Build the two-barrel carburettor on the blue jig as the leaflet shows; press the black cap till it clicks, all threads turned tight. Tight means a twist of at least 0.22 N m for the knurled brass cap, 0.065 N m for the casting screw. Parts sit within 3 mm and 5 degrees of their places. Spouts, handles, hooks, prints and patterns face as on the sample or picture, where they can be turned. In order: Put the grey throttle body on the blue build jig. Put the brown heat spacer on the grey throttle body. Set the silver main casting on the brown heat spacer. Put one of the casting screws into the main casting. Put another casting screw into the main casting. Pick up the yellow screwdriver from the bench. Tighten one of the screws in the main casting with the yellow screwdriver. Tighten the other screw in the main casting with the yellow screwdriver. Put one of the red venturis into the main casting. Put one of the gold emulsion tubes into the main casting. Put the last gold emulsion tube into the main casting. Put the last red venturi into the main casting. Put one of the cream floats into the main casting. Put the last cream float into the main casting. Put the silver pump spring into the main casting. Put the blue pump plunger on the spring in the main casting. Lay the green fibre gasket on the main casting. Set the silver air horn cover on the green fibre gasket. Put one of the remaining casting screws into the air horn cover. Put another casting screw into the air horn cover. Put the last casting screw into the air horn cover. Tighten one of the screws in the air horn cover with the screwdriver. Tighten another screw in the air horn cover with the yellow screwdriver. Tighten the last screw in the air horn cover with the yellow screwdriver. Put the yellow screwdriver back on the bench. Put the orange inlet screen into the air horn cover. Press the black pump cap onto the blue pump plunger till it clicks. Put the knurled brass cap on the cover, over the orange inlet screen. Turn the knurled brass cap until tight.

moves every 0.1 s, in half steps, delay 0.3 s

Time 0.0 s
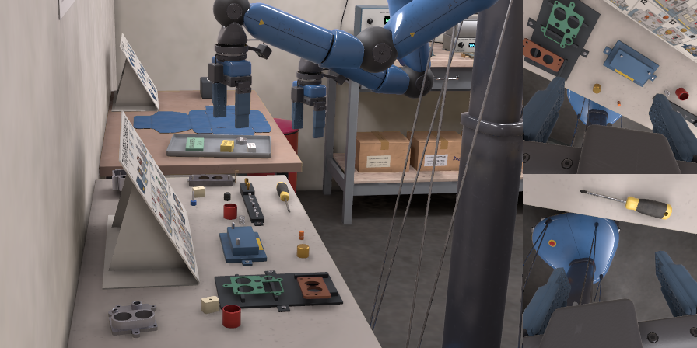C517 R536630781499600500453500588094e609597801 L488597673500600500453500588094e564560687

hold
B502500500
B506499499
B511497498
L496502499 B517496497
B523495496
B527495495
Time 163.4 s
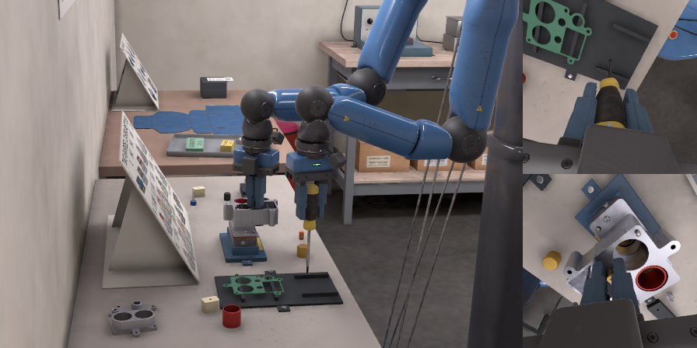C517 R502652696500600501408499539010e568591741 L530639644500600500594500533029e607599654

hold
R500490500
R500474500
R499464510
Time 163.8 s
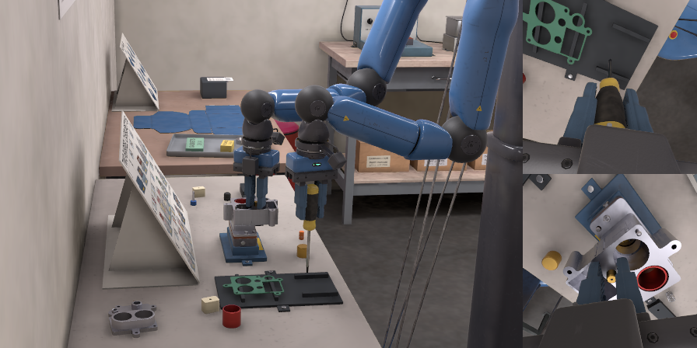C517 R502652696500600501408500539017e568591741 L530639644500600500594500533029e607599654

R498460530
R497470562500500500509
R494492599
R494512619
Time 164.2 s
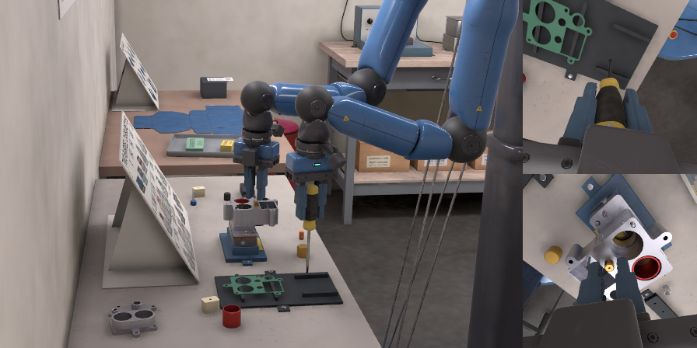C517 R502645699500600501408499539017e569592742 L530639644500600500594500533029e607599654

R492522625
R492524627
R492524625
R492524625
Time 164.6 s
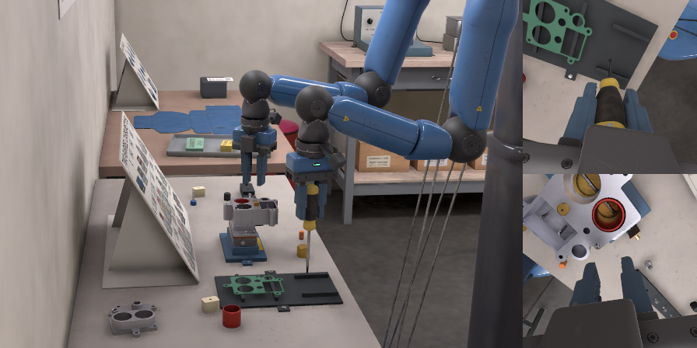C517 R501646720500600501408500539026e573595750 L530639644500600500594500533029e607599654

R492524625500500500500
R492526625
R492524627
R492524627
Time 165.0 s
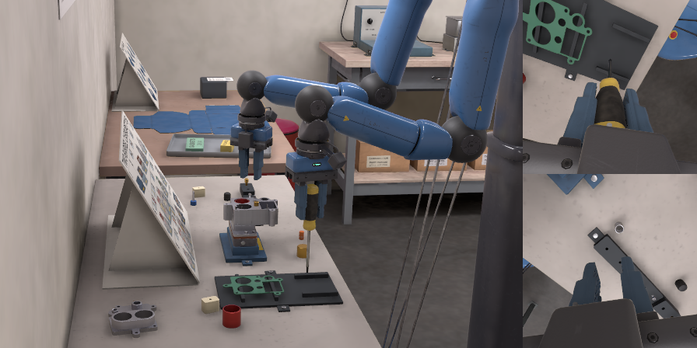C517 R499651747500600500408500539026e577597758 L530639644500600500594500533029e607599654

R490524627
R490524621
R491522615
R494518595
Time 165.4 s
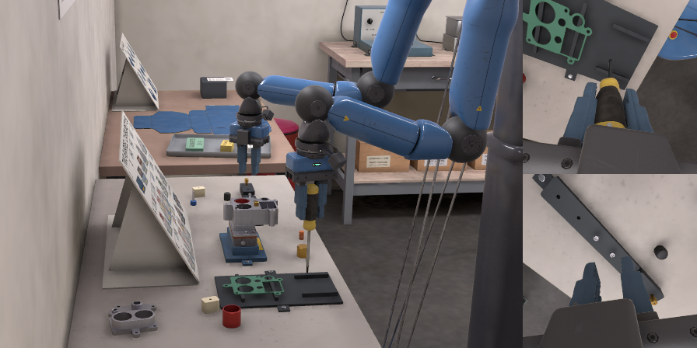C517 R497657779500600500408500539026e576596766 L530639644500600500594500533029e607599654

R495512567
R495506543
R496502526
R499502516500500500500
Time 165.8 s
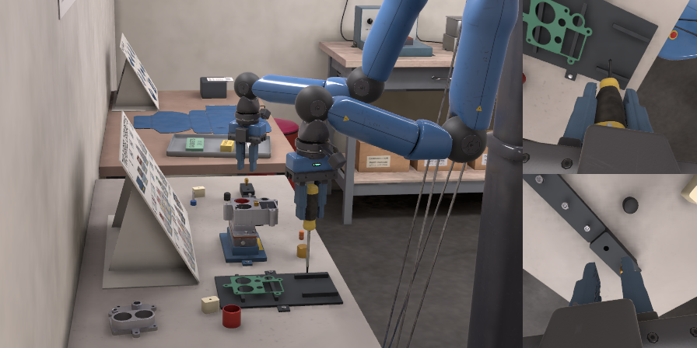C517 R496662799500600500408500539026e571594772 L530639644500600500594500533029e607599654

R499502508
R498500504
R500500502
hold
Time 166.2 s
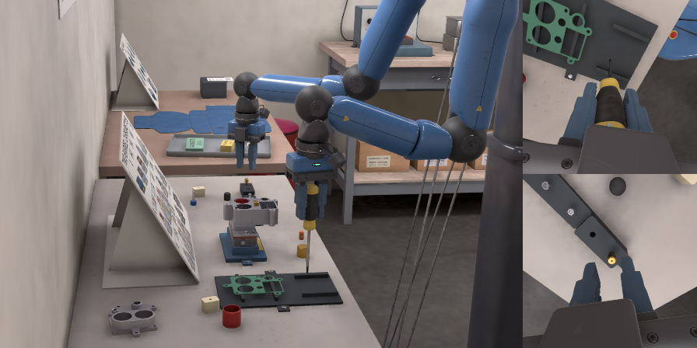C517 R496662803500600500408500539026e569594774 L530639644500600500594500533029e607599654

hold
hold
R500522500
R502544500500498500500
R500546500
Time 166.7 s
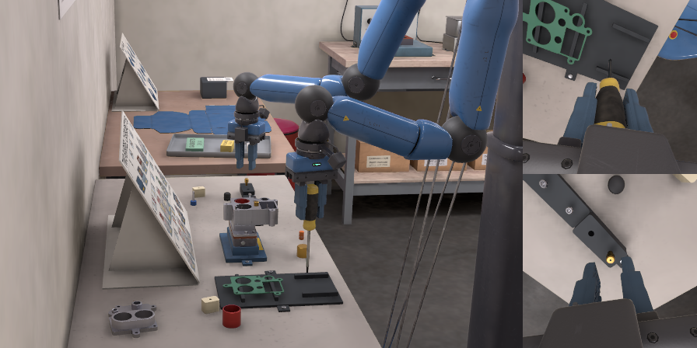C517 R496662804500600500408500539026e569594774 L530639644500600500594500533029e607599654

R500536500
R500518500
hold
hold
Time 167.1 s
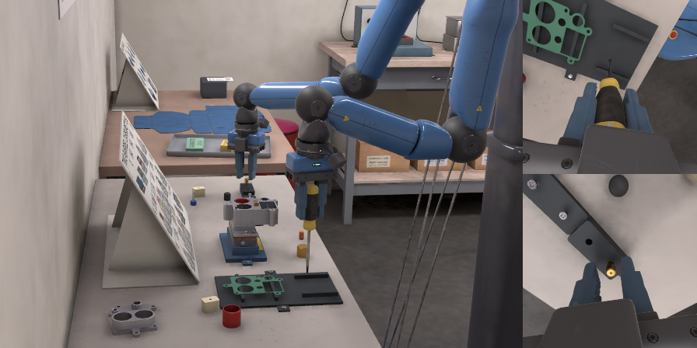C517 R496671804500600500408500538026e567593775 L530639644500600500594500533029e607599654

R502500500500500500474
hold
hold
hold
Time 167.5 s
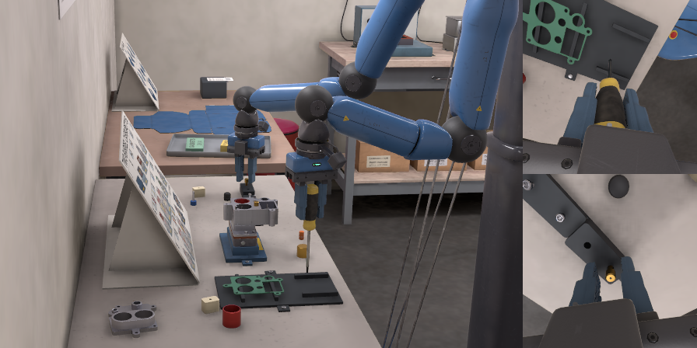C517 R496672804500600500408500538026e567593775 L530639644500600500594500533029e607599654

hold
hold
hold
hold
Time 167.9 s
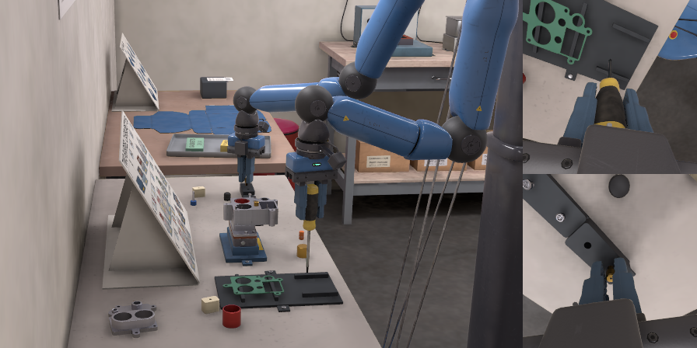C517 R496672804500600500408500538010e567593775 L530639644500600500594500533029e607599654

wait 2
R500474500
R500448496
R502440478500496500500
R504440455500492500500
R506448423500490500500
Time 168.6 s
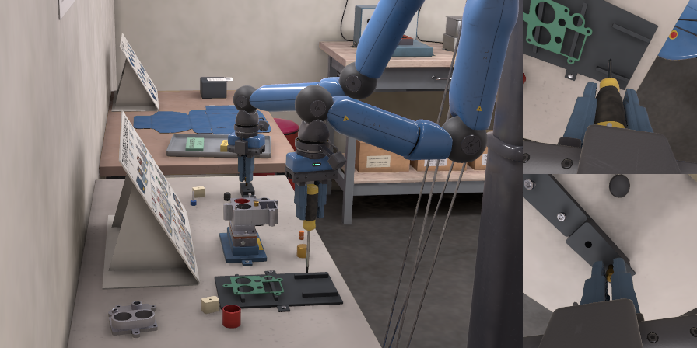C517 R495668804500600500408500538010e569593774 L530639644500600500594500533029e607599654

R507458395500486500500
R508466383500482500500
R506472379498482500500
R506474379498482498500
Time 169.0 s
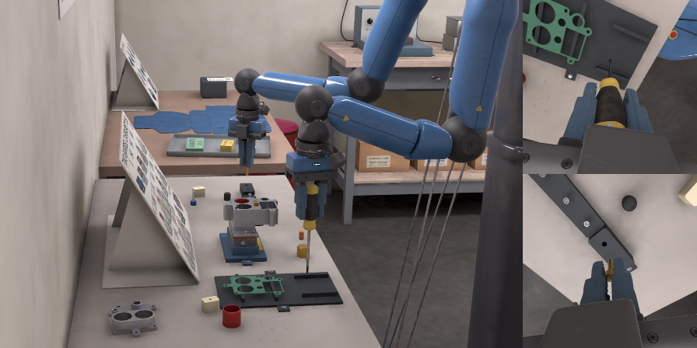C517 R496657794500600500406500534010e573595770 L530639644500600500594500533029e607599654

R508474379498480498500
R508474381498480500500
R508474379498480500500
R508474377500480500500
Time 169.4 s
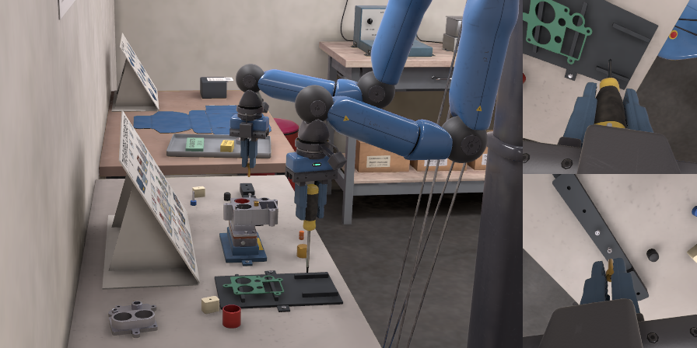C517 R498650765500600501402500519010e578597762 L530639644500600500594500533029e607599654

R506472377500480500500
R506472379498482500500
R506476381498484498500
R507480389498486498500
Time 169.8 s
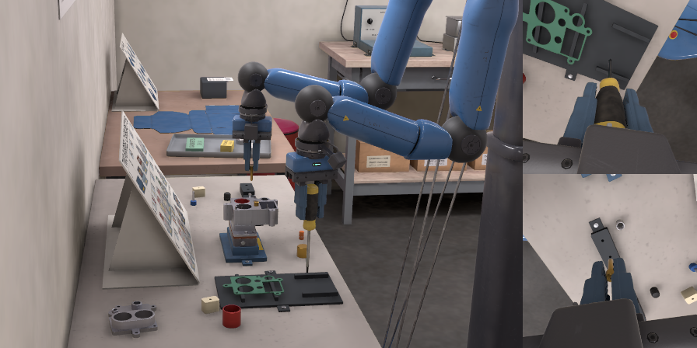C517 R500644738499600501400499504010e576596756 L530639644500600500594500533029e607599654

R506486403498488500500
R504496429500492500500
R502504454500494500500
R502508474
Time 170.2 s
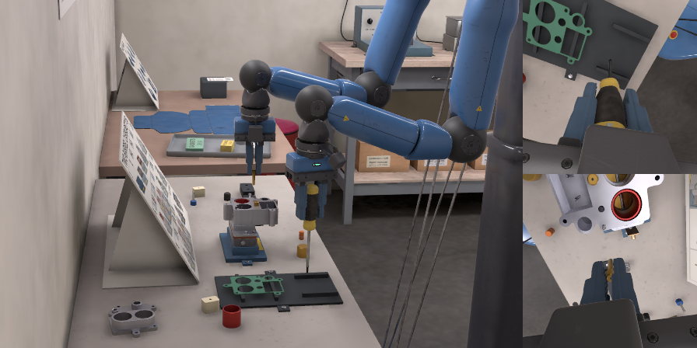C517 R501639716500600500400500493010e572595749 L530639644500600500594500533029e607599654

R501510488498498500500
R502508496
R500506500
R500504500
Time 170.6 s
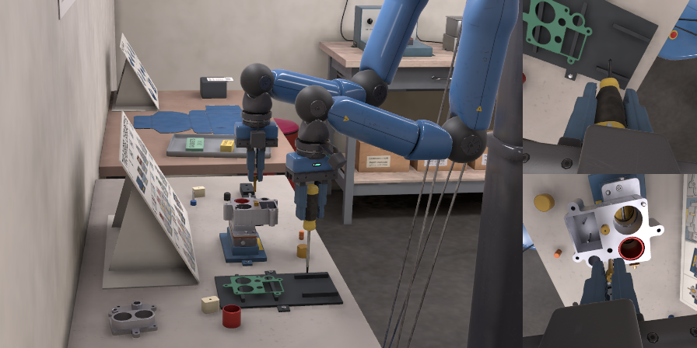C517 R502640704500600500401500488010e570593745 L530639644500600500594500533029e607599654

hold
hold
hold
R500510502
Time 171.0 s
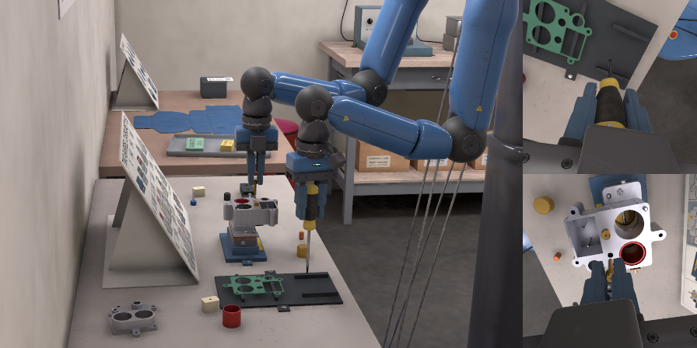C517 R502641704500600500401500488010e570593745 L530639644500600500594500533029e607599654

R500520502
R502522502
R500516500
R500508500
